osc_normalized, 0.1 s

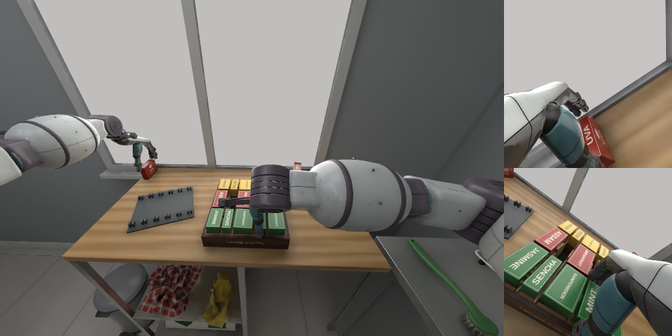R 600 -8 987, 0 -2 -100, 100 1 0, 78, tips 21 9 153, 30 107 154, 6 107 155. L 951 567 994, -1 1 -100, -100 2 1, 105, tips 22 5 153, 30 -120 155, 6 -121 155. Base. Head 2 32. Camera 222 3 1423, 85 3 -53, 3 -100 0

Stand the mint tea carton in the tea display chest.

[0.000, 0.000, 0.000, 0.000, 0.000, 0.000, -0.32, 0.000, -0.011, 0.003, 0.000, 0.007, 0.000, 0.000, 0.007, 0.000, 0.000, 0.000, -0.020, 0.000, 0.000, 0.000, -0.70, 0.002, -0.007, 0.000, -0.001, 0.007, 0.003, 0.000, 0.007, 0.000, 0.000, 0.000, 0.000, 0.000, 0.000]
